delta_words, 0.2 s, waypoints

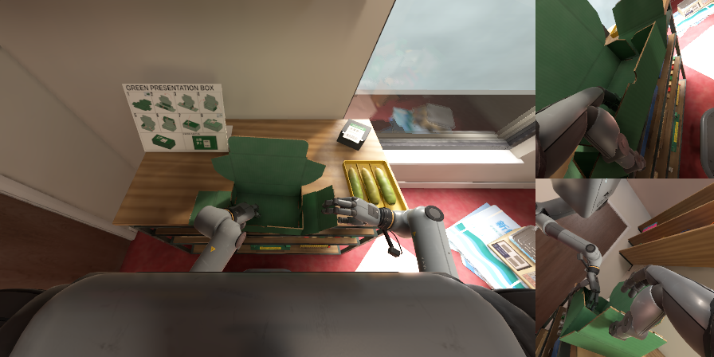R 206 555 211, -77 59 22, -57 -81 18, 59, tips 17 8 124, 27 83 125, 6 84 125, -13 40 67. L -84 668 216, -9 100 -2, -68 -7 -73, 96, tips 18 8 122, 29 -106 123, 6 -107 125, -13 -40 67. Base. Head 0 58. Camera 1491, 0 85 53, 100 0 0

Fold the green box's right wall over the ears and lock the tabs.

R left 47 up 26 away 6 ccw 7 tipright 2 close 3t499503500i500500500m500500500r500499500 L left 3 down 10 near 3 tipnear 2 tipleft 1t500500500i500500500m500503501r500501500 E501500
